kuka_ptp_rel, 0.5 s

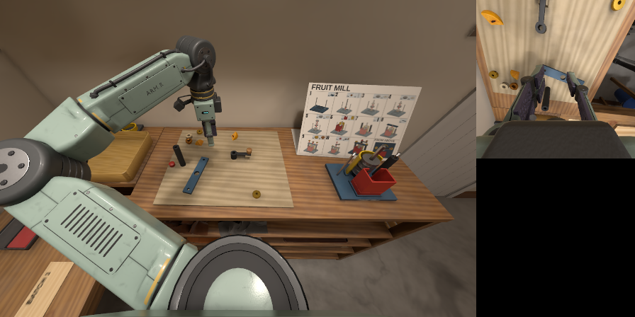R joints -70 105 72 108 -111 -102 38, 655 97 976, 0 -1 -100, -99 -16 1, 40. Torso joints 611. Base. Head 0 49. Camera 235 0 1338, 66 0 -75, 0 -100 0

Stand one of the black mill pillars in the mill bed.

PTP_REL {A1 -7.07, A2 -2.03, A3 2.65, A4 -8.73, A5 4.55, A6 -0.98, A7 16.79}
